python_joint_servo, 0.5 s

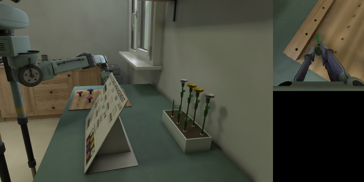R joints -37 95 -108 44 -94 104 138, 660 478 37, 25 -44 -87, -87 -49 0, 18. Torso joints 612. Base. Camera 566 -929 465, 20 93 -31, 98 -21 2
arm.servo_j([-0.637, 1.661, -1.878, 0.768, -1.632, 1.821, 2.409])
arm.gripper.move(0.018)
torso.move(0.612)
base.move(0.000, 0.000, 0.000)

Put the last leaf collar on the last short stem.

arm.servo_j([-0.635, 1.678, -1.873, 0.771, -1.626, 1.836, 2.404])
arm.gripper.move(0.015)
